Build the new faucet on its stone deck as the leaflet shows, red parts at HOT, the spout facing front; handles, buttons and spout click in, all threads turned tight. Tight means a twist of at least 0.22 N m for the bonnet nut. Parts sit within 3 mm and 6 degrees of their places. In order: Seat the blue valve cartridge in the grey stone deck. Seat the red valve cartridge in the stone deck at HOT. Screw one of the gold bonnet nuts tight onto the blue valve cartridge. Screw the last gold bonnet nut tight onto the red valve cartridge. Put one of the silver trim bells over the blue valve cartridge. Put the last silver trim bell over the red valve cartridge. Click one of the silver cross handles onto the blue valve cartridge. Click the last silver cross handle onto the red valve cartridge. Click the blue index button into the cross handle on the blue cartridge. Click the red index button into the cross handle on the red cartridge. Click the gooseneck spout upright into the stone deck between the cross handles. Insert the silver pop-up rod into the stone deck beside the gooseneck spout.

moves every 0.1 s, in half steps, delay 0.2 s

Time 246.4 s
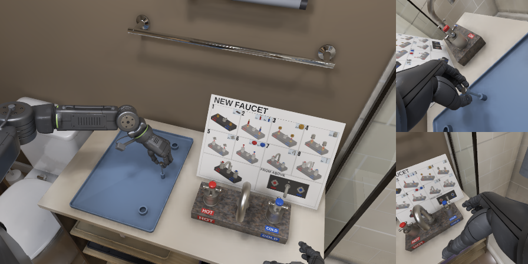C546 R547654309456565561588518544081t513490603i518589604m503590605r489590602l476588586e527641200 L471698403502600506406500534012t513474604i520449605m505450605r491466556l482467550e379638389

Lt500498499i500502499m500501499
Lt500492497i499503498m500503498r500500499l500500499
Lt501486495i498505498m500505497r500500497l501500498
Lt501484495i498507498m500506497
Li498508497l501500498
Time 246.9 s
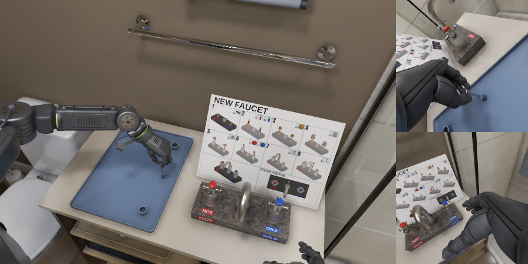C546 R547654309456565561588518544081t513490603i518589604m503590605r489590602l476588586e527641200 L471698403502600506406500534008t513473604i520453605m505453605r492466556l482467550e379638389

Lm499507497r500500498l501500498
Lr500500498
Lr500500498l500500498
hold
L498494499t502486495r500500498l500500498
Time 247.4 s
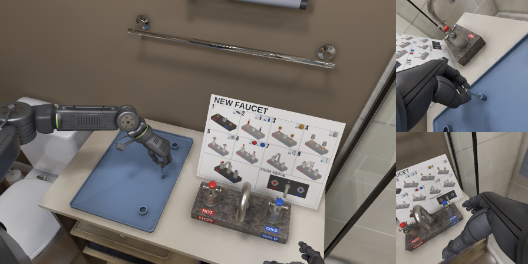C546 R547654309456565561588518544081t513490603i518589604m503590605r489590602l476588586e527641200 L471698403502600506406500534006t513471604i520452605m505453605r492466552l483467547e379638389

L498468499
L501436498
L514406493r500499498l500499498
L533392486500498500500
L563400473500496500500e551460508
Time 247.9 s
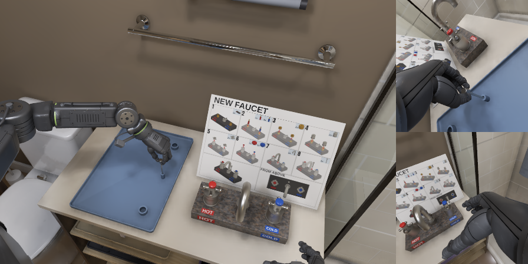C546 R547654309456565561588518544081t513490603i518589604m503590605r489590602l476588586e527641200 L471692403502600506406500534006t513471604i520452605m505454605r492467549l482467545e379636389

R499500497 L591418464500494500500e578462507
L612440456498492499500e598468503
L622458454500492500500t501487495r500499499l500499500
L625470451500492500500
L626480450501494498500
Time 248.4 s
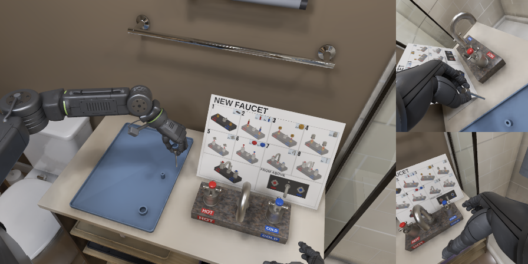C546 R547654309456566561588518544081t513490603i518589604m503590605r489590602l476588586e527641200 L487674397501600505405500530006t513471604i520452605m505454605r492466548l482466543e389628390

L626488450501494498500
L629494449501494498500e626492458
L628500450501492498500
L628506450501492498500
L624514453501492498500
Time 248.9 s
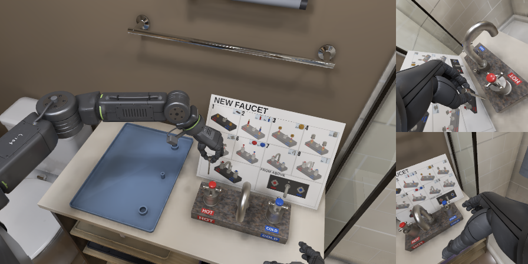C546 R547654309456566561588518544081t513490603i518589604m503590605r489590602l476588586e527641200 L513671386501600505403499526006t513471604i520452605m505454605r492465547l482465543e414626385

L615524455501494498500
L586536466
L552546477501496498500
L522538490
hold
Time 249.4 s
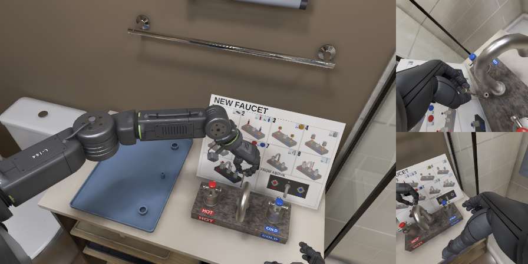C546 R547654309456565561588518544081t513490603i518589604m503590605r489590602l476588586e527642200 L537675377500600505402499522006t513471604i520452605m505454605r492465547l482465543e440628369

L498506499
L496500498
hold
hold
hold
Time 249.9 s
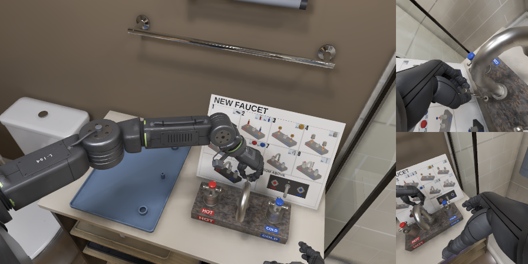C546 R547654309456565561588518544081t513490603i518589604m503590605r489590602l476588586e527642200 L539679376501600505402500520006t513471604i520452605m505454605r492465547l482465543e443631365

hold
L493498501
hold
hold
L494498499t500487496r499499500
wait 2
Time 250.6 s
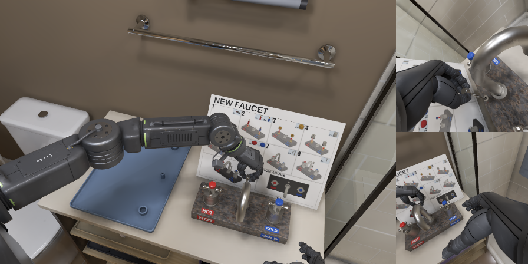C546 R547654309456565561588518544081t513490603i518589604m503590605r489590602l476588586e527642200 L539679377501600505402500521006t513471604i520452605m505454605r492465547l482465543e443631366

hold
L496498498
L500498496
L502500495
L500506496
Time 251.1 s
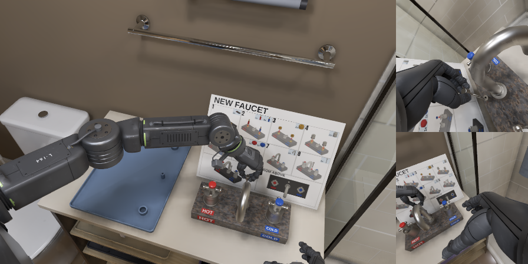C546 R547654309456565561588518544081t513490603i518589604m503590605r489590602l476588586e527642200 L539679377501600505402500520006t512472604i520453605m505454605r491464547l482465543e443631366

L499510497
L496514498
L496512500
L496512500
L496510500
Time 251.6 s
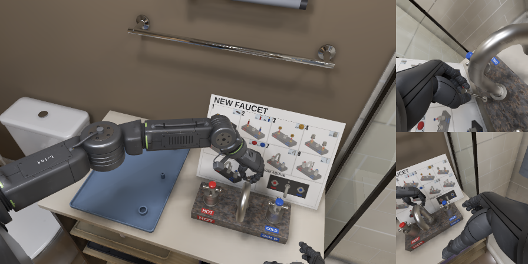C546 R547654309456565561588518544081t513490603i518589604m503590605r489590602l476588586e527642200 L539681376501600505402500521006t512472604i520453605m505454605r491464547l482465543e444632365

L496510500498500499500
L496510500
L496512500
L494512499
L494512499
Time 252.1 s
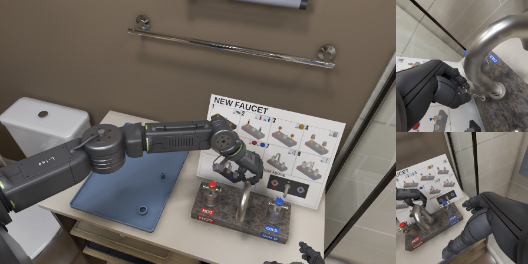C546 R547654309456565561588518544081t513490603i518589604m503590605r489590602l476588586e527642200 L539684376501600505402500521006t512472604i520453605m505454605r491464547l482465543e444634364

L496512500
L496512498
L496512498
L496512498
L496512498
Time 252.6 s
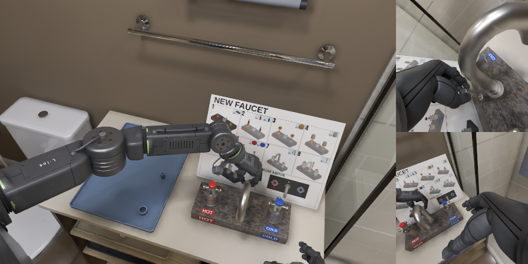C546 R547654309456565561588518544081t513490603i518589604m503590605r489590602l476588586e527642200 L539687376501600505402500521006t512472604i520453605m505454605r491464547l482465543e445635364

L495510498
L495498498
hold
hold
hold
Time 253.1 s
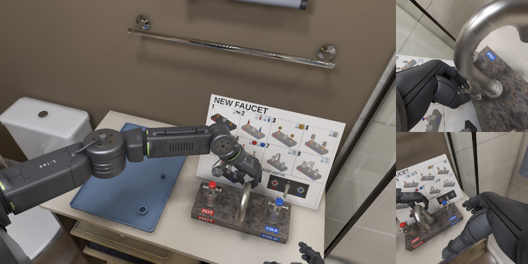C546 R547654309456565561588518544081t513490603i518589604m503590605r489590602l476588586e527642201 L539688376501600505402500521006t512472604i520453605m505454605r491464547l482465543e445636363

hold
hold
Lt501489496i499506498m500505497
Lt500495499i500503499m500502499
Lt500501500i500499500m500499500
L496496498t500501500m500499500
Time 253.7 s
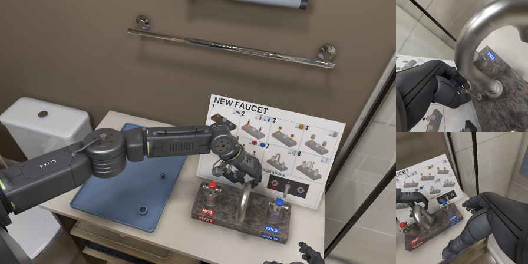C546 R547654309456565561588518544081t513490603i518589604m503590605r489590602l476588586e527642201 L539688376501600505402500521006t512472604i520453605m505454605r491464547l482465543e445636363

Lt500502500i499498500m500498500
Lt500502500i500498500m500498500
Lt500504500i500495500m500495500
Lt500509500i500489500m500488500r500501504l500501503
Lt500514500i500485500m500484500r500501503
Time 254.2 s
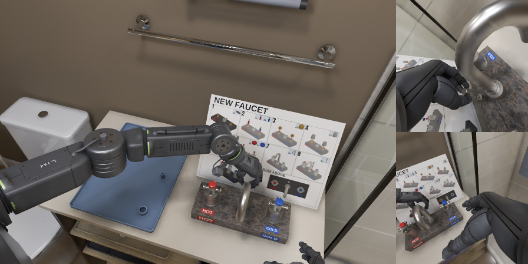C546 R547654309456565561588518544081t513490603i518589604m503590605r489590602l476588586e527642201 L539688376501600505402500521012t512475604i520450605m505451605r491464547l482465543e445636363

Lt500515500i500484500m500483500r500502506l501502505
Lt500510500i500489500
Lm500494500r500501504l501501503
hold
Ll500500501
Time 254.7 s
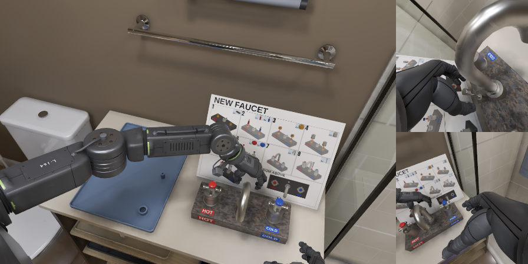C546 R547654309456565561588518544081t513490603i518589604m503590605r489590602l476588586e527642200 L539688376501600505402500521048t512491605i520431605m505431605r491466553l482467548e445636363

hold
hold
hold
hold
L494494499
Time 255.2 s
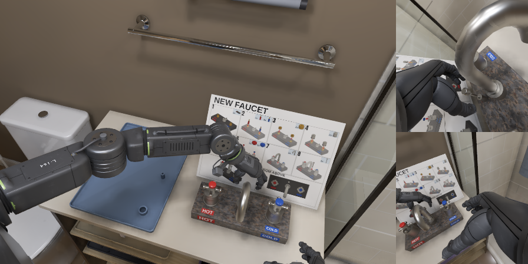C546 R547654309456565561588518544081t513490603i518589604m503590605r489590602l476588586e527642200 L539688376501600505402500521050t512492604i520430605m505430605r491467555l482467550e445636363

L494472499
L494444499
L487412501
L478390501
L459382503
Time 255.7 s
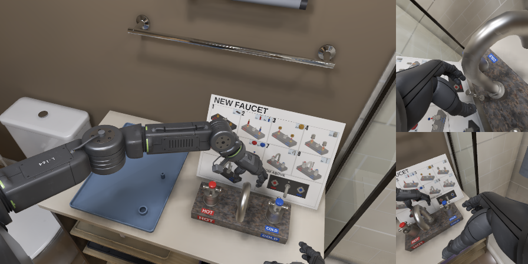C546 R547654309456565561588518544081t513490603i518589604m503590605r489590602l476588586e527642200 L539683376501600505402500521050t512492604i520430605m505430605r491467555l482467550e444634364

Re501504503 L442384507e443438553
L421398510e424444560
L402414513e406450563
L385436516
L375458518
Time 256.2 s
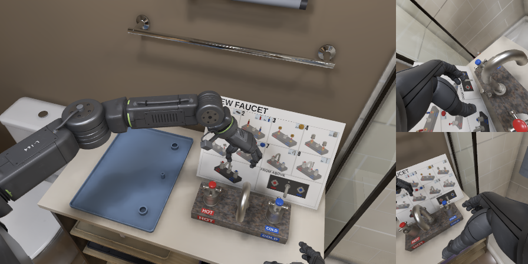C546 R547654309456565561588518544081t513490603i518589604m503590605r489590602l476588586e527642201 L530661378502600505402500520050t512492604i520430605m505430605r491467555l482467550e434623374

L373480519
L375498518
L394514516
L416524510
L448522507
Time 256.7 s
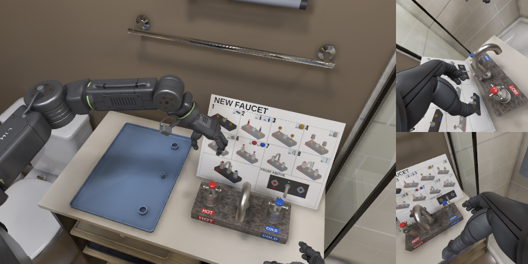C546 R547654309456565561588518544081t513490603i518589604m503590605r489590602l476588586e527642201 L505654382502600505402501520050t512492604i520430605m505430605r491467555l482467550e410619386

L472516503
hold
hold
hold
hold
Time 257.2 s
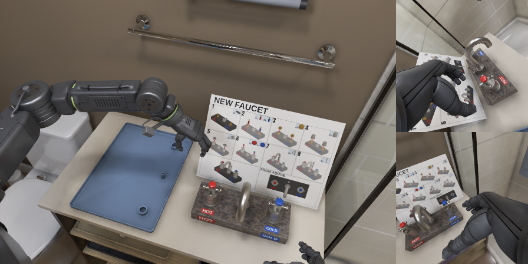C546 R547654309456565561588518544081t513490603i518589604m503590605r489590602l476588586e527642201 L497658383501600505402500521050t512492604i520430605m505430605r491467555l482467550e400621389

hold
hold
hold
hold
hold
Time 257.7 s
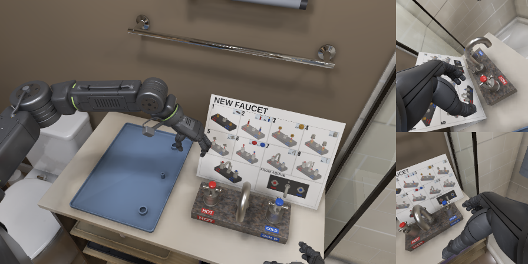C546 R547654309456565561588518544081t513490603i518589604m503590605r489590602l476588586e527642201 L497658383501600504402500521050t512492604i520430605m505430605r491467555l482467550e400621389

hold
hold
hold
hold
hold
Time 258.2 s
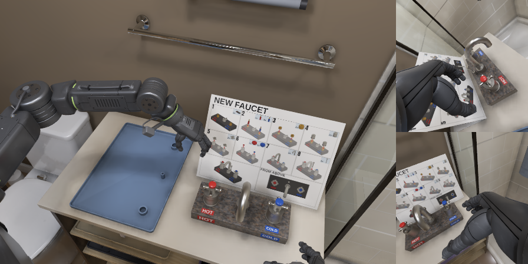C546 R547654309456565561588518544081t513490603i518589604m503590605r489590602l476588586e527642201 L497658383501600504402500521050t512492604i520430605m505430605r491467555l482467550e400621389

done
